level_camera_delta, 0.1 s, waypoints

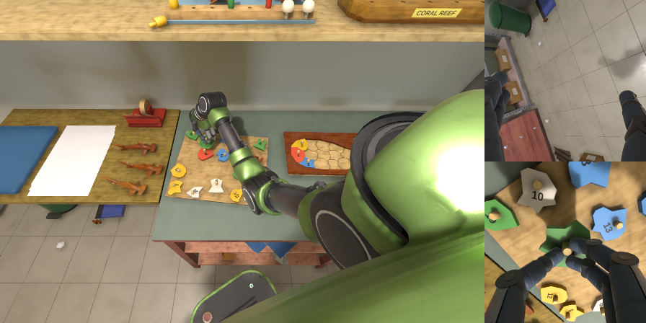R -159 722 604, 0 100 0, 87 -1 -49, 3, tips 0 -10 146, 12 13 146, -12 7 146. L -528 817 -217, -43 80 43, 68 60 -42, 126, tips 0 75 145, 12 -74 147, -12 -74 147. Base. Head -32 56. Camera 819, 0 83 56, 100 0 0

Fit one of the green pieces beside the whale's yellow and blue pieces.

R562497496500501500497t500502499i500498499m500500500 L501500501500500500500 B500500500 E501500
